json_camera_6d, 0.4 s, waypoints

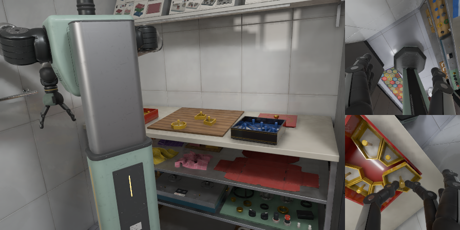R -337 -64 1686, -5 97 22, -94 4 -35, 10, tips 0 -16 145, 23 89 139, 0 12 147, -23 88 139. L -569 31 1256, 7 96 27, 86 -19 46, 126, tips 0 76 145, 23 -74 147, 0 -74 147, -23 -74 147. Base. Camera 495, -7 -96 -27
{"right": {"position": [-0.337, -0.064, 1.686], "rotation": [0.348, 0.225, -0.910, -0.936, 0.036, -0.349], "gripper": 0.010, "thumb": [0.000, -0.016, 0.145], "index": [0.023, 0.089, 0.139], "middle": [0.000, 0.012, 0.147], "ring": [-0.023, 0.088, 0.139]}, "left": {"position": [-0.569, 0.031, 1.256], "rotation": [-0.498, -0.205, 0.842, 0.864, -0.194, 0.464], "gripper": 0.126, "thumb": [0.000, 0.076, 0.145], "index": [0.023, -0.074, 0.147], "middle": [0.000, -0.074, 0.147], "ring": [-0.023, -0.074, 0.147]}, "base": [0.000, 0.000, 0.000]}

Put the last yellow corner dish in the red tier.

{"right": {"position": [-0.336, -0.059, 1.689], "rotation": [0.322, 0.212, -0.923, -0.946, 0.030, -0.323], "gripper": 0.000, "thumb": [0.000, -0.011, 0.143], "index": [0.023, 0.089, 0.139], "middle": [0.000, 0.006, 0.144], "ring": [-0.023, 0.088, 0.139]}, "left": {"position": [-0.569, 0.031, 1.256], "rotation": [-0.499, -0.205, 0.842, 0.864, -0.194, 0.464], "gripper": 0.126, "thumb": [0.000, 0.076, 0.145], "index": [0.023, -0.074, 0.147], "middle": [0.000, -0.074, 0.147], "ring": [-0.023, -0.074, 0.147]}, "base": [0.000, 0.000, 0.000]}
